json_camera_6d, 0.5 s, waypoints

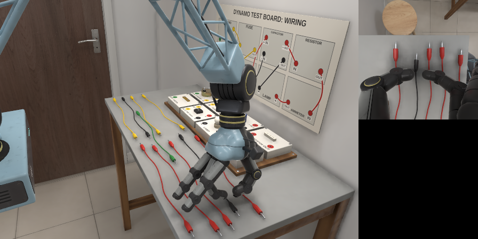R 124 188 668, 1 98 19, -94 8 -34, 15, tips 0 -20 158, 30 125 157, 0 18 160, -30 125 157. Camera 503, 0 -89 -46
{"arm": {"position": [0.124, 0.188, 0.668], "rotation": [0.352, 0.178, -0.919, -0.936, 0.076, -0.344], "gripper": 0.015, "thumb": [0.000, -0.020, 0.158], "index": [0.030, 0.125, 0.157], "middle": [0.000, 0.018, 0.160], "ring": [-0.030, 0.125, 0.157]}}

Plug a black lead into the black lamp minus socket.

{"arm": {"position": [0.131, 0.217, 0.671], "rotation": [0.358, 0.175, -0.917, -0.933, 0.086, -0.348], "gripper": 0.015, "thumb": [0.000, -0.021, 0.157], "index": [0.030, 0.125, 0.157], "middle": [0.000, 0.018, 0.160], "ring": [-0.030, 0.125, 0.157]}}
